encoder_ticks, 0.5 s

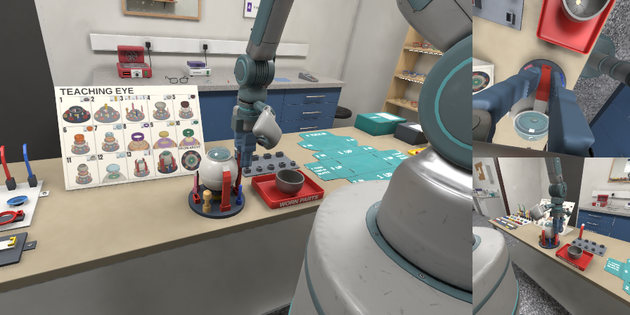R joints -2 43 115 0 22 -88, 514 14 123, -1 0 -100, -100 1 1, 19. Torso joints 370. Base. Camera -77 342 481, 79 -40 -46, -41 -91 8
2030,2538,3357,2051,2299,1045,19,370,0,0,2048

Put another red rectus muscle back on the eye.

2027,2561,3350,2051,2285,1042,9,370,0,0,2048
